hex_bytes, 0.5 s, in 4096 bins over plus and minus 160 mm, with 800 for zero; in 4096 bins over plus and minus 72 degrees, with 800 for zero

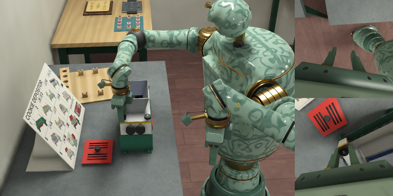R -123 960 1298, 0 100 0, 23 0 97, 27. L 175 798 881, 1 100 0, 25 0 97, 42. Base. Camera 1125, -1 56 83, 100 2 0

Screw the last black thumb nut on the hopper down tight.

806800803800804E8ADB08008008008008008009D6800800800
